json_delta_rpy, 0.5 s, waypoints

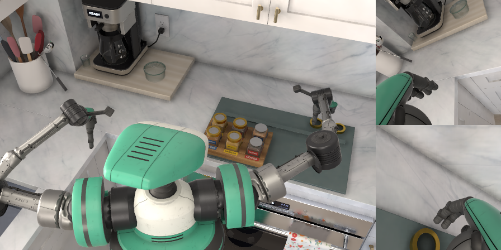R 539 -658 52, 0 1 -100, 75 -66 -1, 61, tips 15 9 124, 24 85 125, 6 85 125, -10 40 66, -21 39 59. L 392 228 222, 0 0 -100, -100 0 0, 96, tips 15 12 123, 21 -106 124, 4 -106 125, -13 -107 122, -28 -104 102. Base. Camera -659 -8 1258, 71 -7 -70, -11 -99 -2

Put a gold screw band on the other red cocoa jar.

{"right": {"position": {"x": 2.2, "y": -3.0, "z": -17.9}, "rotation": {"roll": -0.2, "pitch": -0.2, "yaw": 0.1}, "grip": 0.60, "thumb": {"thumb_x": 0.0, "thumb_y": 2.0, "thumb_z": 0.0}, "index": {"index_x": 0.0, "index_y": -2.0, "index_z": 0.0}, "middle": {"middle_x": 0.0, "middle_y": -2.0, "middle_z": 0.0}, "ring": {"ring_x": -0.1, "ring_y": -0.2, "ring_z": -0.3}, "little": {"little_x": 0.4, "little_y": 0.1, "little_z": 0.0}}, "left": {"position": {"x": -0.3, "y": 0.2, "z": 0.1}}}
